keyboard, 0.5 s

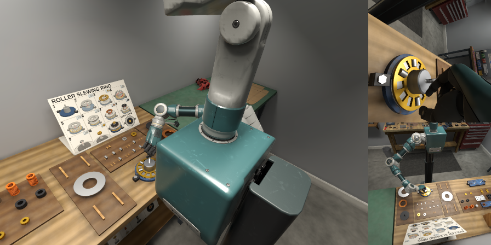R -106 683 688, -46 88 -12, 24 -1 -97, 10, tips 15 29 125, 16 65 126, 6 44 72, -10 41 65, -22 40 58. Base. Camera 757, 6 57 82, 99 -11 0

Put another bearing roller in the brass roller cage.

> a70 f9 w15 e20 x1 middle 0 -1 1 ring 0 -1 1 little 0 -1 1
